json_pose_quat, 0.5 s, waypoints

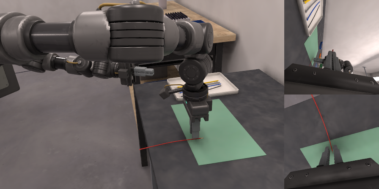R 391 -631 29, 0 0 -100, 74 67 0, 14. L 524 -377 124, 26 -97 0, 0 0 100, 1. Camera -179 -920 494, 68 57 -46, 61 -79 -8
{"right": {"position": [0.391, -0.631, 0.029], "rotation": [0.002, 0.408, 0.913, 0.001], "gripper": 0.014}, "left": {"position": [0.524, -0.377, 0.124], "rotation": [0.701, 0.701, 0.092, 0.093], "gripper": 0.001}}

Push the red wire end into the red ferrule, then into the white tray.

{"right": {"position": [0.390, -0.631, 0.023], "rotation": [0.002, 0.409, 0.913, 0.000]}, "left": {"gripper": 0.000}}
